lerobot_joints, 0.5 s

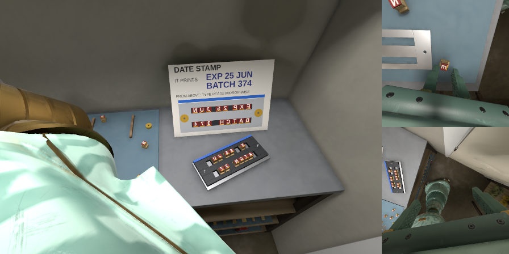R joints 145 40 -123 95 -90 112 -172, 428 -242 533, 2 0 -100, 0 -100 0, 110. L joints -51 14 73 86 85 -99 -91, -131 621 70, -1 0 -100, -76 -65 1, 27. Torso joints 457. Base. Head 46 51. Camera 85 55 669, 44 46 -77, 72 -70 0
{"right_j1.pos": 145.4, "right_j2.pos": 40.5, "right_j3.pos": -122.9, "right_j4.pos": 95.4, "right_j5.pos": -89.6, "right_j6.pos": 112.3, "right_j7.pos": -172.4, "right_grip.pos": 100, "left_j1.pos": -50.7, "left_j2.pos": 14.0, "left_j3.pos": 73.0, "left_j4.pos": 86.2, "left_j5.pos": 84.8, "left_j6.pos": -99.1, "left_j7.pos": -90.8, "left_grip.pos": 25, "t1.pos": 456.8, "forward.pos": 0.0, "left.pos": 0.0, "turn_left.pos": 0.0, "pan.pos": 46.0, "tilt.pos": 50.7}

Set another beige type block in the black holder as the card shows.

{"right_j1.pos": 145.4, "right_j2.pos": 40.5, "right_j3.pos": -122.9, "right_j4.pos": 95.4, "right_j5.pos": -89.6, "right_j6.pos": 112.3, "right_j7.pos": -172.5, "right_grip.pos": 100, "left_j1.pos": -47.0, "left_j2.pos": 15.6, "left_j3.pos": 70.8, "left_j4.pos": 79.0, "left_j5.pos": 80.4, "left_j6.pos": -94.3, "left_j7.pos": -96.0, "left_grip.pos": 25, "t1.pos": 456.8, "forward.pos": -0.1, "left.pos": 0.1, "turn_left.pos": 0.0, "pan.pos": 45.9, "tilt.pos": 50.7}
